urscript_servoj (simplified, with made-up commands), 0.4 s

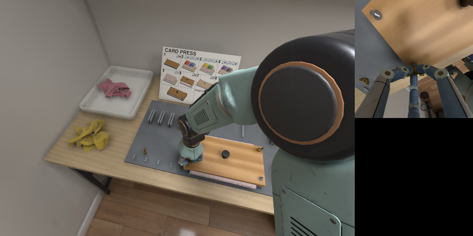R joints -35 27 119 -8 29 -165, 331 246 97, 0 0 -100, -89 -46 1, 12, tips 0 -11 146, 12 8 147, -14 8 147. Torso joints 293. Base. Camera 44 227 738, 60 14 -79, 23 -97 0
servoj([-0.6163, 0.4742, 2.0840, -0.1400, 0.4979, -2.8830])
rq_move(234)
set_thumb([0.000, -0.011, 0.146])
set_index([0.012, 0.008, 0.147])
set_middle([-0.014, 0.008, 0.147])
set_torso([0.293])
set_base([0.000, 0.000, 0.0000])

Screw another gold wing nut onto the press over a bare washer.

servoj([-0.6145, 0.4987, 2.0851, -0.1473, 0.4721, -2.8769])
rq_move(255)
set_thumb([0.000, -0.005, 0.144])
set_index([0.002, 0.004, 0.142])
set_middle([-0.003, 0.003, 0.142])
